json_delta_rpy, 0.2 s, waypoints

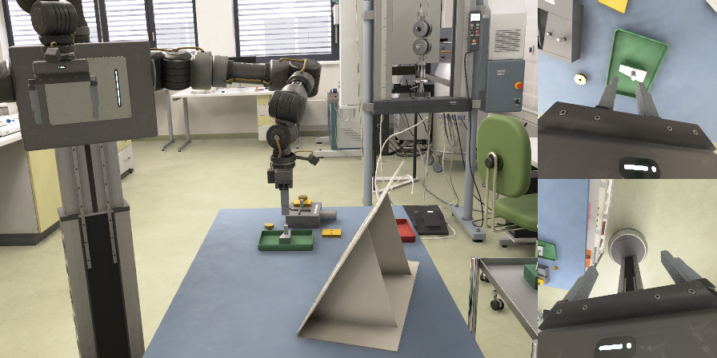R 379 -81 413, 0 0 -100, 0 -100 0, 110. L 366 457 100, 0 1 -100, 89 -46 0, 32. Base. Camera 1673 -184 562, -88 40 -25, 42 90 -4

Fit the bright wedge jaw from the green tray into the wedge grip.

{"right": {"position": {"x": -0.1, "y": 0.4, "z": -0.1}}, "left": {"position": {"x": -2.9, "y": -12.6, "z": -14.0}, "rotation": {"roll": -0.4, "pitch": 0.3, "yaw": -1.6}}, "base": {"forward": 0.1, "left": 0.0, "turn_left": 0.0}}
